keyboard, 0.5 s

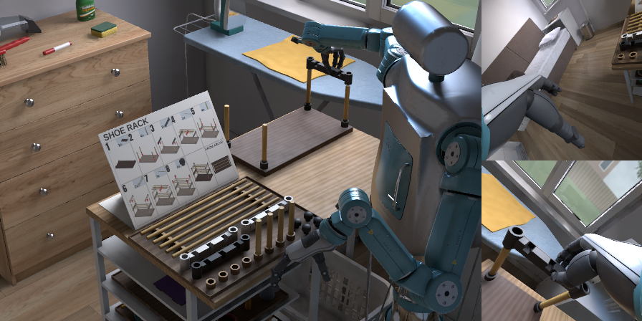R 326 1138 2486, 12 98 13, 72 -18 67, 15, tips 15 32 124, 24 61 125, 6 61 125. L 137 1128 1335, 0 100 0, 98 0 17, 96, tips 15 12 123, 21 -106 124, 4 -106 125. Base. Camera 1362, 0 52 85, 100 0 0

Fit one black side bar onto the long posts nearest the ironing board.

R> f13 s1 k1 j2 x15
